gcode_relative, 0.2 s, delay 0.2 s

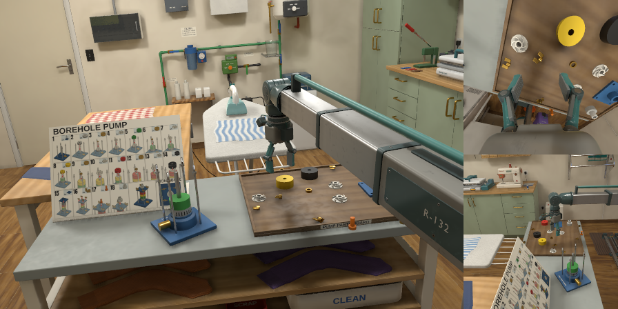R 900 148 120, 0 0 -100, 46 -89 0, 67. Camera -205 356 581, 94 -5 -35, -9 -99 -8

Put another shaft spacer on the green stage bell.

G91 G1 X7.8 Y-26.3 Z-13.8
